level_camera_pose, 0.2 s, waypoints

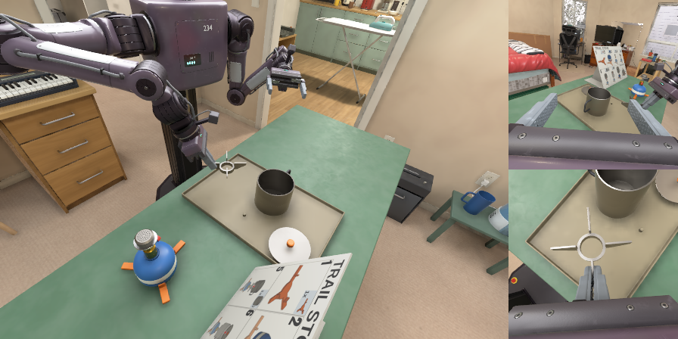R -87 472 527, 46 89 4, 10 0 -100, 2. L 144 328 765, 2 14 -99, -100 -6 -3, 110. Base. Camera 575, 6 67 74, 100 -9 0
R478618382546589504510500400002 L536582441502514401400494497110 B500500500

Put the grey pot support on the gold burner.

R473613371545589499499499400000
